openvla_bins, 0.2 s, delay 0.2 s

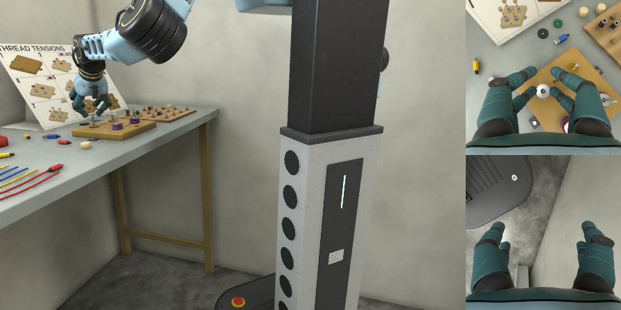R 363 190 1155, -7 86 50, 0 -50 87, 112, tips 19 -66 131, 19 66 131, -19 66 131, -19 -66 131. L -425 -140 941, -35 56 75, 83 -18 53, 19, tips 19 18 131, 19 -17 131, -19 -18 131, -19 18 131. Base. Camera 1076, -1 -95 -31

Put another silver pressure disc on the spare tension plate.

128 128 128 128 128 128 255 128 128 128 128 128 128 128 128 128 128 128 128 128 130 129 128 128 128 46 128 128 128 128 128 128 128 128 128 128 128 129 128 128 128
